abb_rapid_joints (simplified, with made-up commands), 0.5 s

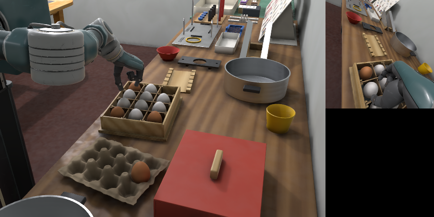R joints 95 19 -102 128 -126 59 -106, 345 148 92, -8 6 -100, 64 77 0, 25, tips 15 19 124, 16 74 125, 6 43 71, -10 41 62, -22 40 55. Torso joints 662. Base. Camera 751 -739 566, -27 82 -50, 95 31 0
MoveAbsJ [95.0,18.7,-101.9,128.3,-126.5,58.7,-106.3], v10, fine, tool0;
g_MoveTo 25.1;
Set_thumb [15.0,18.5,124.2];
Set_index [15.6,74.4,125.2];
Set_middle [6.4,42.9,70.8];
Set_ring [-9.7,41.1,62.1];
Set_little [-21.6,39.7,55.1];
Set_torso [662.0];
Set_base [0.0,0.0,0.0];

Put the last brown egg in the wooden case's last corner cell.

MoveAbsJ [95.5,20.3,-101.6,129.3,-126.2,59.5,-105.3], v30, fine, tool0;
g_MoveTo 25.5;
Set_thumb [15.0,18.7,124.3];
Set_index [15.0,74.2,125.2];
Set_middle [6.4,43.9,73.8];
Set_ring [-9.7,40.2,65.1];
Set_little [-21.8,39.5,59.1];
Set_base [0.0,0.1,0.0];
